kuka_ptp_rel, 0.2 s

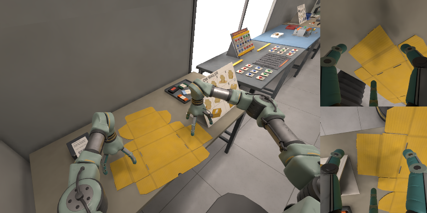R joints 86 49 -79 80 -136 129 111, 535 -354 79, -11 2 -99, 59 81 -5, 142, tips 0 -82 147, 71 41 147, -71 41 147. L joints 95 7 -97 44 -118 116 -22, 627 99 80, -11 2 -99, 94 -33 -11, 136, tips 0 76 146, 66 -38 147, -66 -38 147. Torso joints 266. Base. Camera 194 145 703, 63 -45 -64, -62 -78 -6

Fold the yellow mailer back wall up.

R: PTP_REL {A1 -1.18, A2 -1.01, A3 0.45, A4 -1.89, A5 -0.41, A6 -1.02, A7 1.81}
L: PTP_REL {A1 -1.29, A2 -3.03, A3 -0.28, A4 -6.23, A5 -0.05, A6 -0.54, A7 1.21}
L: GRIP(135.7)
